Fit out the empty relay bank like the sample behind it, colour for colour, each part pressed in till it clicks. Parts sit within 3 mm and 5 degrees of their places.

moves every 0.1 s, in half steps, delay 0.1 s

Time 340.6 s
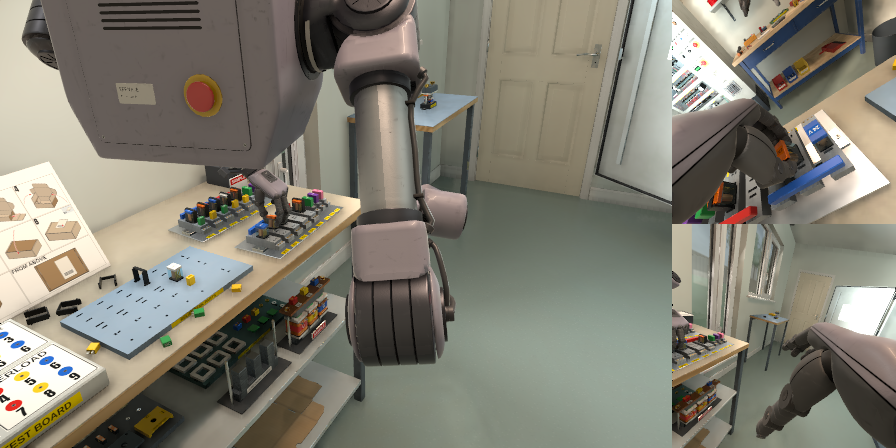C526 R532612476475581553540458582096t515488623i526605624m505606625r484606622l460602603e512578352 L450649561501600495411503546022t515471624i522435625m505435625r488457556l472459551e422562509

hold
hold
L492528478t506459480i498522492m500521490
L494532477t506456477i498524491m500522489
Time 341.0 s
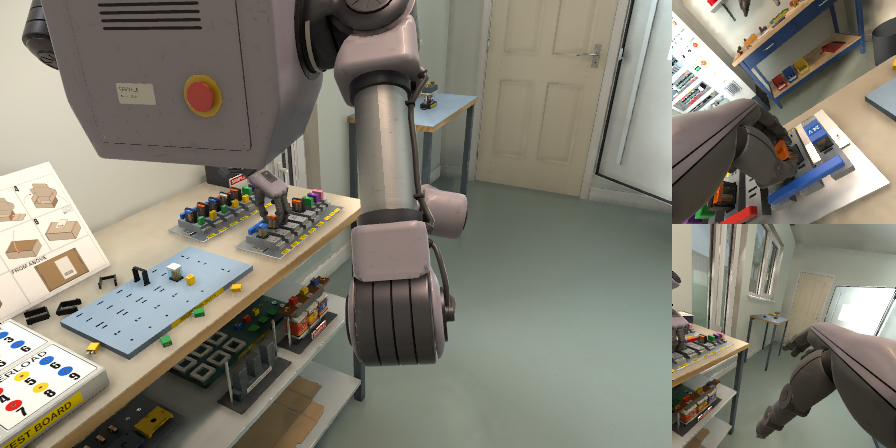C526 R532612476475581553540458582096t515488623i526605624m505606625r484606622l460602603e512578352 L450649561501600495411503546021t515471624i522435625m505435625r488457556l472459551e422562510

L492532475t507455476i498524490
Li498525490m500523488
hold
hold
L492534472t508452472i498527489m500525487
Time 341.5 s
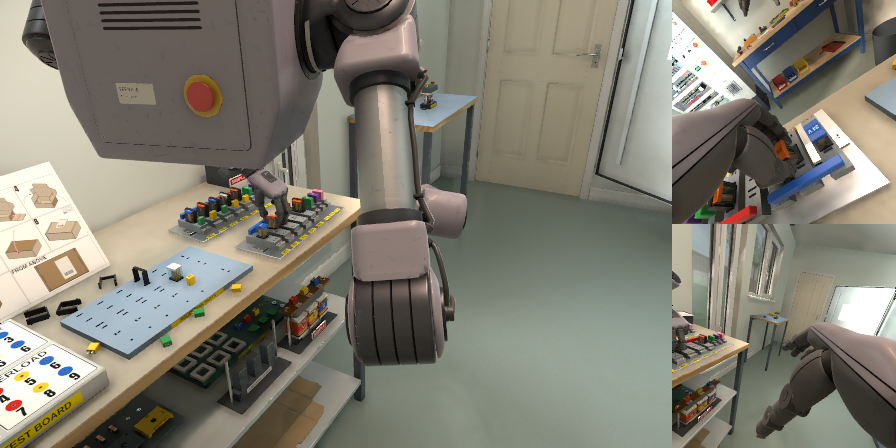C526 R532612476475581553540458582096t515488623i526605624m505606625r484606622l460602603e512578352 L450649561501600496411503546021t514471624i522435625m505435625r488457556l472459551e422562509

L493538470t508451471
Li498528488
hold
hold
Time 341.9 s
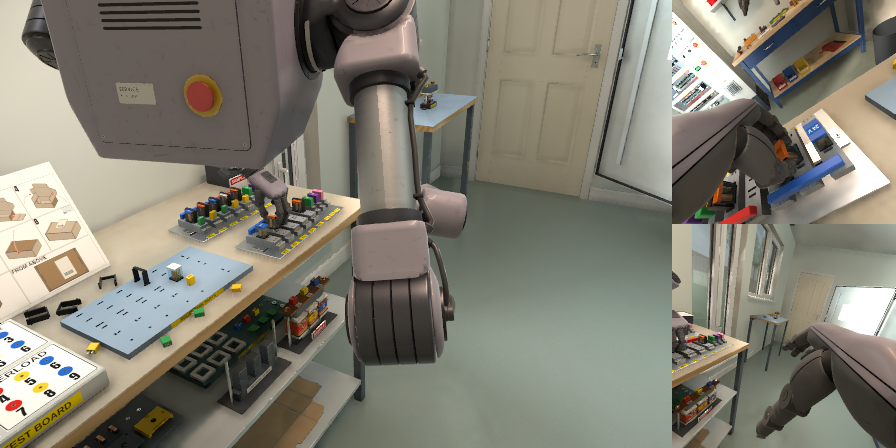C526 R532612476475581554540458582096t515488623i526605624m505606625r484606622l460602603e512578352 L450650561501600496411503546021t514471623i522435625m505435625r488457556l472459551e421563508

L492540465
L492542462
hold
hold
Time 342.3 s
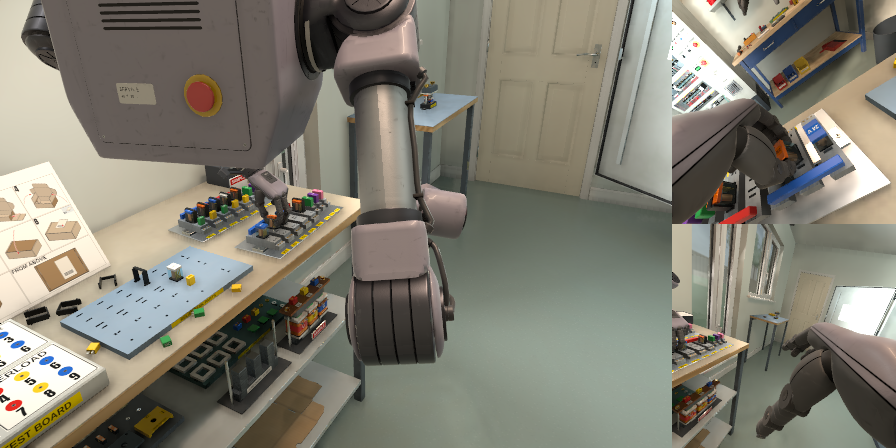C526 R532612477475581554540458582096t515488623i526605624m505606625r484606622l460602603e512578352 L450650561501600497411503546021t513471623i522435625m505435625r488457556l472459551e421567506

L490542464
hold
hold
L491544461
L491546458
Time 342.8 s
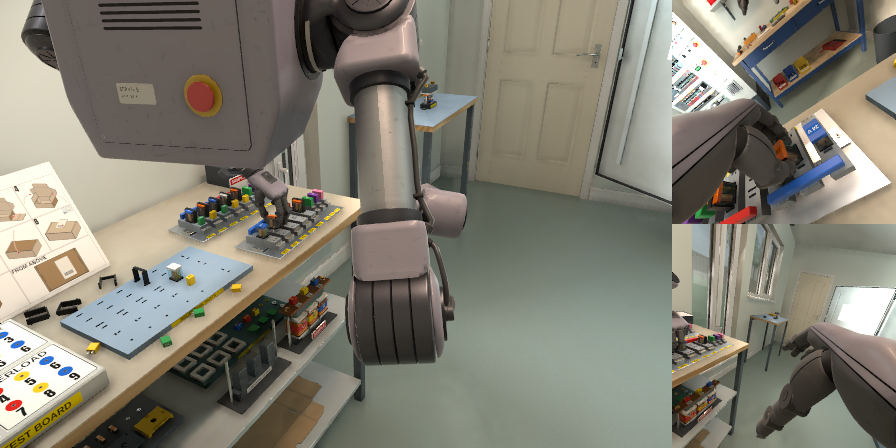C526 R532612477475581554540458582096t515488623i526605624m505606625r484606622l460602603e512578352 L450650561501600497411503546021t513471623i522435625m505435625r488457556l472459551e421567506

L490546456
hold
L489546459
hold
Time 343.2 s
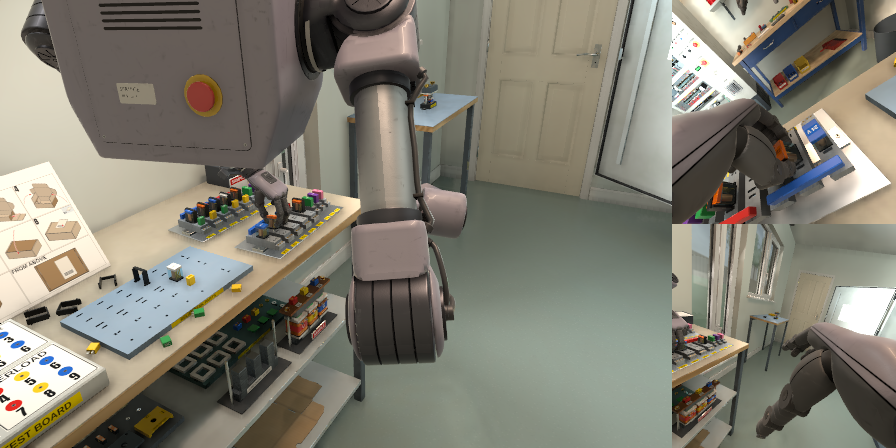C526 R532612477475581554540458582096t515488623i526605624m505606625r484606622l460602603e512578352 L450650561501600497411503546021t513472623i522436624m505436624r488457556l472459551e420569504

hold
L487550451493502504500t509452473i498525490m500524488
L485552445491504505500t508455476i498524491m500522490
L485548448t508457478i498522492m500520491
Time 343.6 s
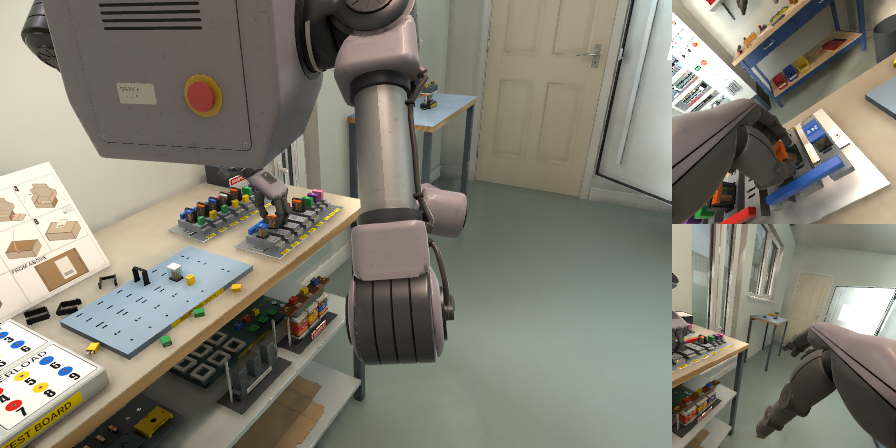C526 R533612477475581554540458582096t515488623i526605624m505606625r484606622l460602603e512578352 L450650561501600497411502546021t512472623i522436624m505436624r488457556l472459551e420569504

L486540452491502502500t508458480i498521493m500519492
L486534455t508459481i498520493m500518492
L487530456t508460482
L489526459t508461483i498519493m500518493
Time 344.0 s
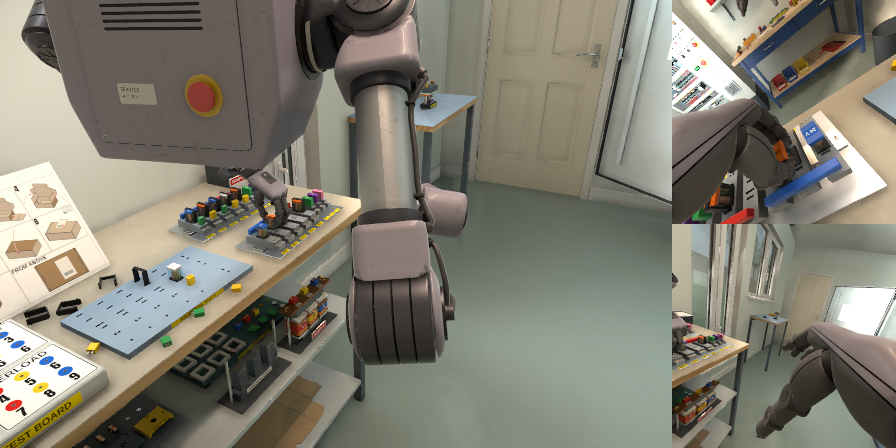C526 R533612477475581554540458582096t515488623i526605624m505606625r484606622l460602603e512578352 L449650560501600496411503546021t511472623i522437625m505436624r488457556l472459551e420570503

L492522462m500518493
Lt509462483
L494524471
hold
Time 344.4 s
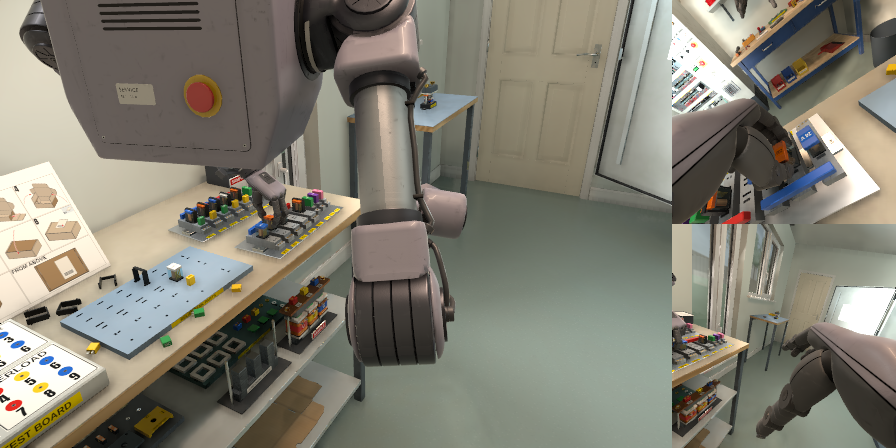C526 R532612476475581554540458582096t515488623i526605624m505606625r484606622l460602603e512578352 L448649558500600496412503547021t509473623i522438625m505436624r488457556l472459551e419573501

hold
L497526474
L497530474
hold
hold
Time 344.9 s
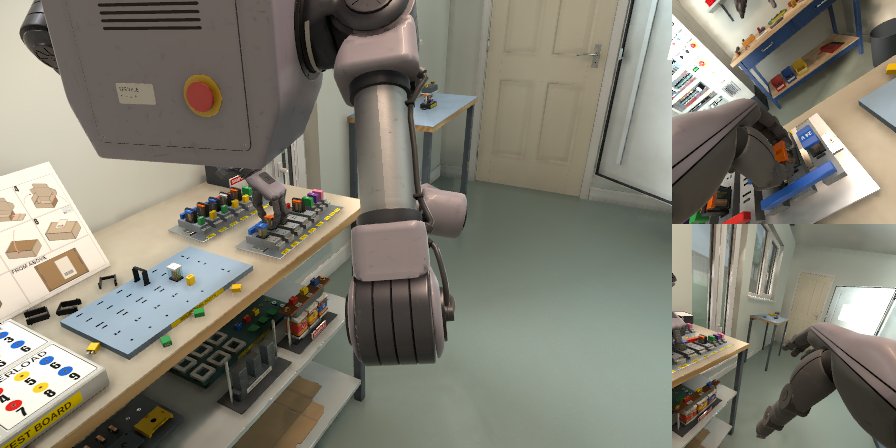C526 R532612476475581554540458582096t515488623i526605624m505606625r484606622l460602603e512578352 L448649559501600496412503547021t509473623i522438625m505436624r488457556l472459551e419572501

L495522473
L495516473
L495514473
L496514477
